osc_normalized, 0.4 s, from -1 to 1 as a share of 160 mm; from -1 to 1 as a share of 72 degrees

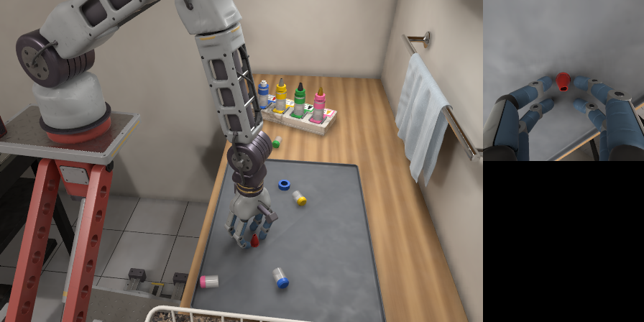R 57 -479 21, 0 0 -100, -75 67 0, 29, tips 19 -23 147, 18 22 146, -18 22 146, -18 -23 147. Base. Camera -582 -596 739, 78 17 -60, 20 -98 -1

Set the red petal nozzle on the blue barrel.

[0.000, 0.002, -0.009, 0.000, 0.000, 0.000, 0.66, 0.000, 0.035, -0.001, 0.000, -0.024, 0.006, 0.000, -0.024, 0.006, 0.000, 0.030, -0.001, 0.000, 0.000, 0.000]
